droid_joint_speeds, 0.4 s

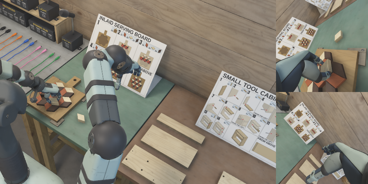R joints 161 4 52 74 66 -42 -23, 504 -61 415, 0 0 -100, 100 0 0, 81, tips 13 -10 103, 18 89 104, 3 90 105, -11 90 102. L joints 148 43 -4 114 0 -5 -65, 486 309 55, 1 0 -100, -87 50 -1, 15, tips 12 -20 104, 12 -58 105, 5 -37 53, -9 -36 47. Torso joints 688. Base. Camera -133 -423 1145, 61 29 -73, 53 -84 10

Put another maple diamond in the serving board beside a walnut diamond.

[0.00, 0.00, 0.00, 0.00, 0.00, 0.00, 0.00, 0.00, 0.000, 0.000, 0.000, 0.000, 0.000, 0.000, 0.000, 0.000, 0.000, 0.000, 0.000, 0.000, -0.08, 0.01, 0.02, -0.03, -0.03, 0.03, -0.02, 1.00, 0.000, 0.000, 0.000, 0.000, 0.000, 0.000, 0.000, 0.000, 0.000, 0.000, 0.000, 0.000, 0.000, 0.000, 0.000, 0.000]
